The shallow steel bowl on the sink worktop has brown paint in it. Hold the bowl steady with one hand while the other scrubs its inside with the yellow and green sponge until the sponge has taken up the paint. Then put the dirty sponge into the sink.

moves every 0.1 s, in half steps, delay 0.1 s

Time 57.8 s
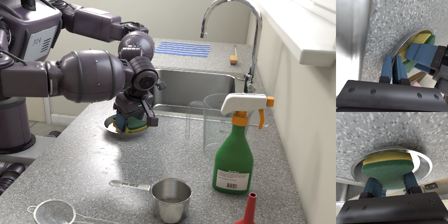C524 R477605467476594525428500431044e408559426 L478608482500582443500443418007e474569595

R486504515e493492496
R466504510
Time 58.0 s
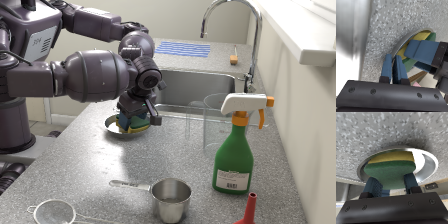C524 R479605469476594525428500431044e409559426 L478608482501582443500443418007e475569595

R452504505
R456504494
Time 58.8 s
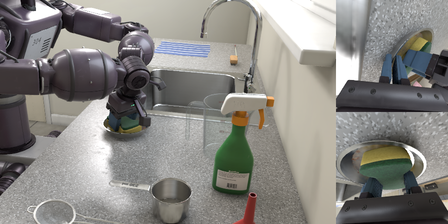C524 R472605467477594525428500431044e404557424 L478608482500582443499443418007e474569595

R530504512
R508504515
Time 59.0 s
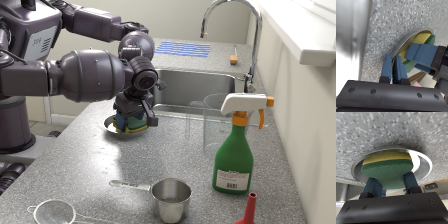C524 R477605467476594525428500431044e408558426 L478608482500582443500443418007e474569595

R488502516
R482488508
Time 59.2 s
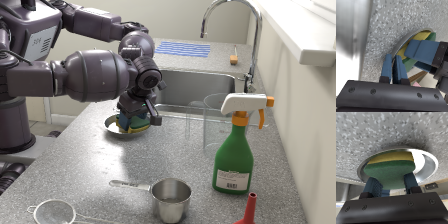C524 R479605468476594525428500431044e409559427 L478608482501582443500443418007e474569595

R484470496
R488448481
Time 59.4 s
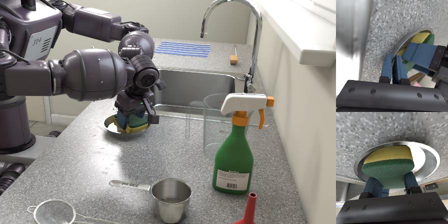C524 R478605469476594524428500431044e408558426 L478608482500582443500443418007e474569595

R489432468
R493438463
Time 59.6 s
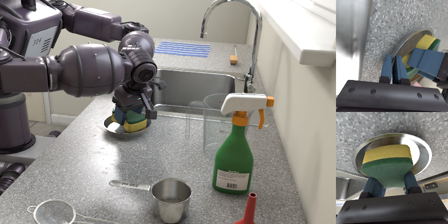C524 R476601469476594524428500431044e406556425 L478607482500582443500443418007e475569595

R497456465
R501478479
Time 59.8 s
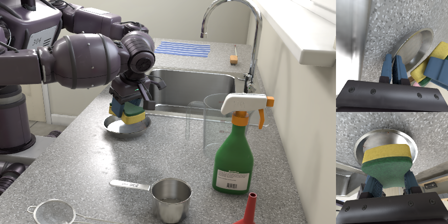C524 R475592464477594524428500431044e404552424 L478607482500582443499443418007e474569595

R500492492
hold
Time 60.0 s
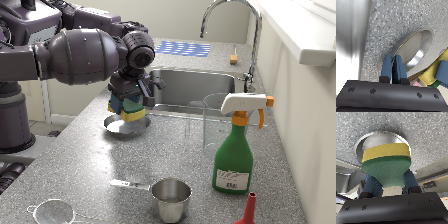C524 R475589461476594525428500431044e403551424 L478608482500582443500443418007e474569595

R500500500
hold
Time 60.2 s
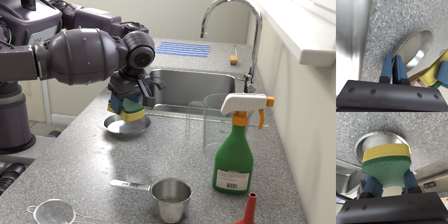C524 R475589461476594525428500431044e403551424 L478608482500582443500443418007e474569595

hold
hold
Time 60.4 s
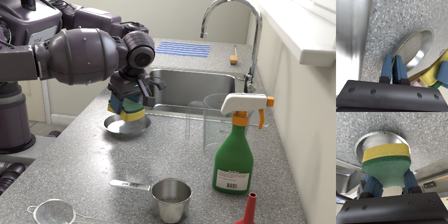C524 R475589461476594525428500431044e403551424 L478608482500582443500443418007e474569595

hold
hold
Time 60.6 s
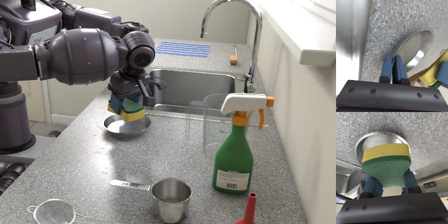C524 R475589461476594525428500431044e403551424 L478608482500582443500443418007e474569595

L500500500500500500520
hold
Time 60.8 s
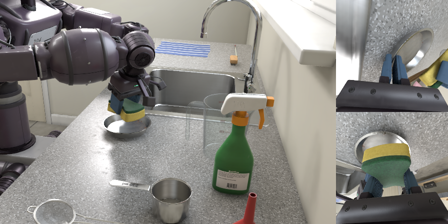C524 R475589461476594525428500431044e403551424 L478608482500582443500443418007e474569595

hold
hold
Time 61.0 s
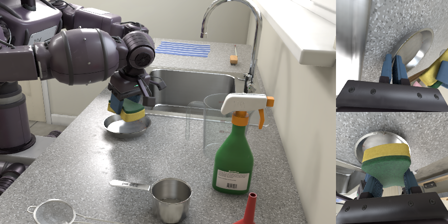C524 R475589461476594525428500431044e403551424 L478608482500582443500443418007e474569595

hold
hold
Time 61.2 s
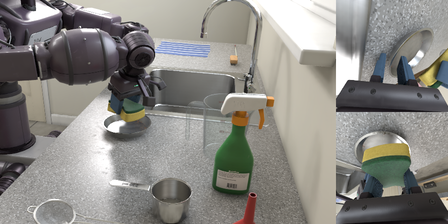C524 R475589461476594525428500431044e403551424 L478607482500582443500443418027e474569595

L500496503
L500486511
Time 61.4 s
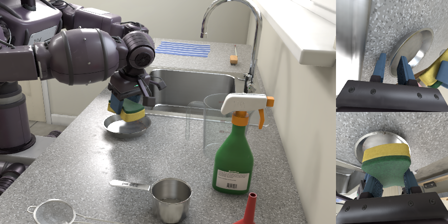C524 R475589461476594525428500431044e403551424 L478607482500582443500443418027e474569595

L499472521
L497458535
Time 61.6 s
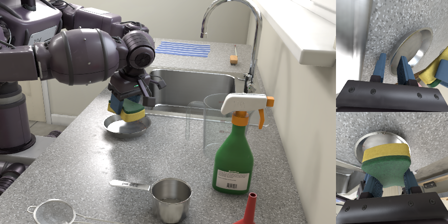C524 R475589461476594525428500431044e403551424 L478606483500582443500443418027e475568596

R505500510500498500500 L490446548500500500540
R514502526 L484438564500500500540
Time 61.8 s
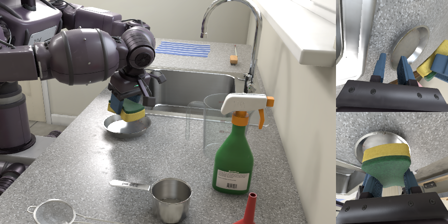C524 R475589461476594525428500431044e403551424 L477602486500582443499443418027e476566600

R527506553500496500500 L477434577500500500540
R541508576500494500500 L472434589501500501540
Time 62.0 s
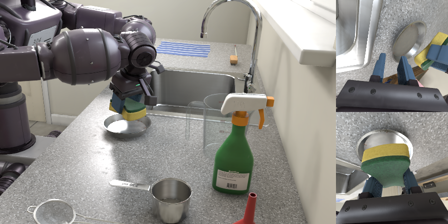C524 R476589463476594524428500430044e405552425 L476595493501582442500442418035e478562606

R552510597500492500500e577518544 L468434593501500501540
R556512607500492500500 L467432597500502500530e506456588
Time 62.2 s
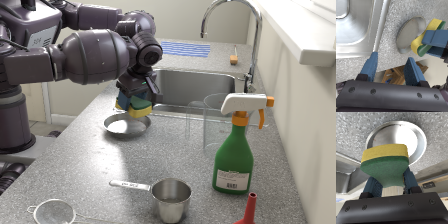C524 R480590471475594524430500429044e412554428 L473588502501582443500443418064e480559615

R558512611500492500500 L467434595e502456586
R559510613500492500500 L468436590e496460581
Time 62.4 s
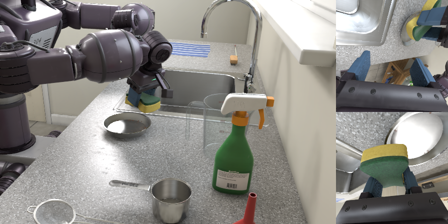C524 R486591482475594523432500426044e421556433 L470581512501582442500442418093e481554624

R560512611501492499500 L472446577501500501500
R560512611501492499500 L478460559
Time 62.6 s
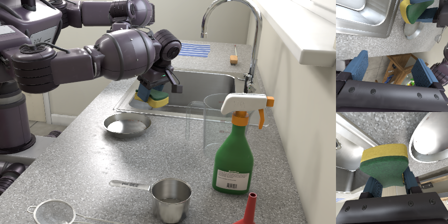C524 R491592491474594522434500425044e430558441 L467575520501582442499442418094e481550633

R558512611499492499500 L486474536
R559512613499492499500 L493488516
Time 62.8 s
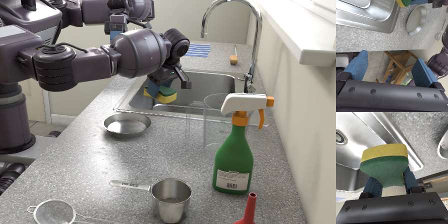C524 R499594506473594522437500422044e439560450 L464569529501582442500442418094e480547639

R559518610500492500500
R555528603501494499500
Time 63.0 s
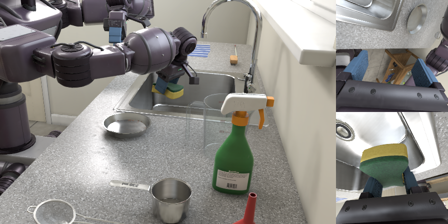C524 R504594515473594521439499421044e447561461 L463567531500582442500442418094e480546641

R548546592500496497500
R542570578
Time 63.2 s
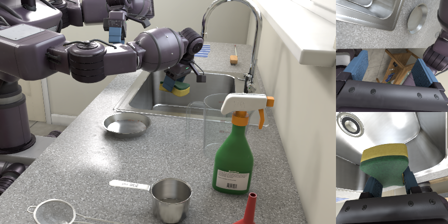C524 R512597529472594520441500419044e453562473 L463568531500582443500443418094e480546641

R533592561500498500500
R524608542
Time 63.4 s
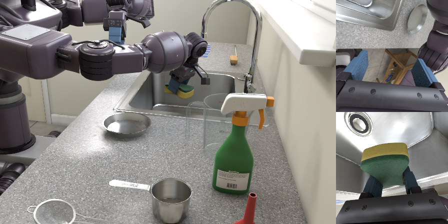C524 R517604538472594519442500418044e456564484 L463567531500582443500443418094e480546641

R515616525
R506620511500500497500 L500500500
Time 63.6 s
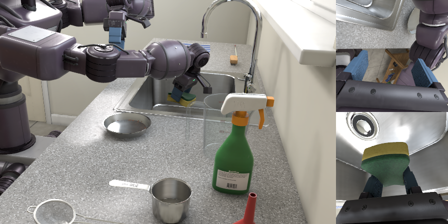C524 R520615543471594519443499418044e457569492 L463568531500582443500443418094e480546641

R501612501
R500598497
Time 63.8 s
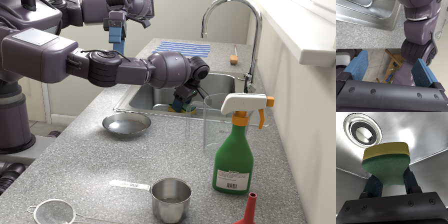C524 R521628545471594519443499418044e457575497 L463568531500582443500443418094e480546641

R500576497
R500556500
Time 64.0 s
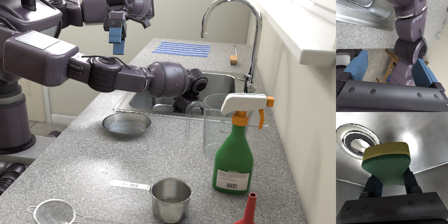C524 R521638545471594519443500418044e456580500 L463568531500582443500443418094e480546641

R500540497
R499528499
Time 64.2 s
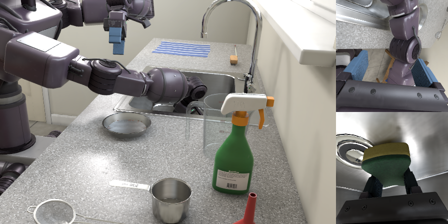C524 R521643545472594520443500418044e456583503 L463568531500582443500443418094e480546641

R500516500
hold
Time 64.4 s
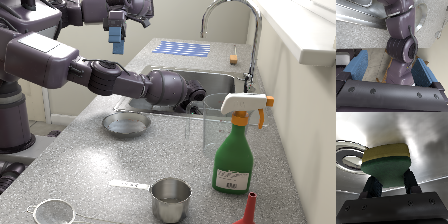C524 R521647545472594520443500418044e455584505 L463568531500582443500443418094e480546641

hold
hold
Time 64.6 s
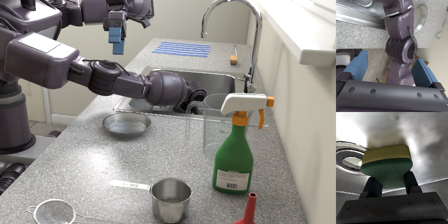C524 R521648545472594520443500418044e455584505 L463568531500582443500443418094e480546641

hold
hold
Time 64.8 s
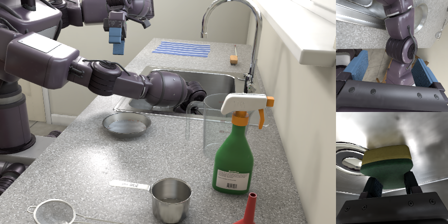C524 R521648545472594520443500418044e455584505 L463568531500582443500443418094e480547641

R499504499500500500540
R499504499500500500540
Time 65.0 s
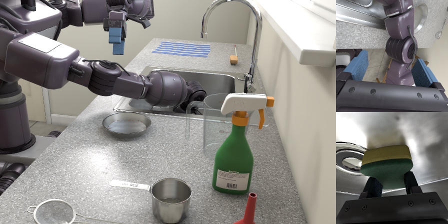C524 R521648545472594520443500418044e455584505 L463568531500582443500443418094e480547641

R500504497500500500540
R500504500500500500539
